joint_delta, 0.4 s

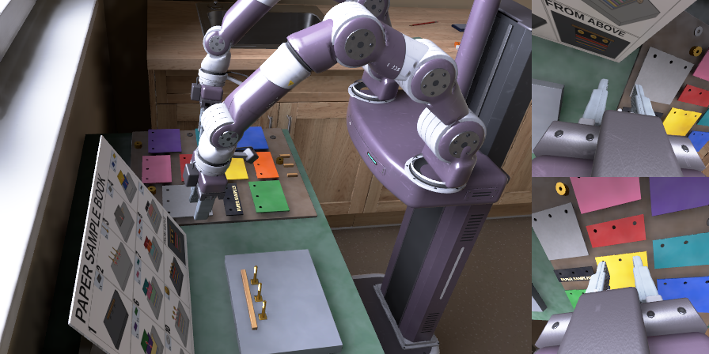R joints -3 27 23 87 17 36 -9, 521 -128 914, 14 18 -97, -1 -98 -18, 37. L joints -1 37 17 82 18 35 -4, 557 143 892, 17 -18 -97, 15 -97 21, 37. Torso joints 668. Base. Camera 623 941 1555, -20 -79 -59, -98 19 8

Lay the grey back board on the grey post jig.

R421624471371536488552500 L461545497443556493432500 B500500500
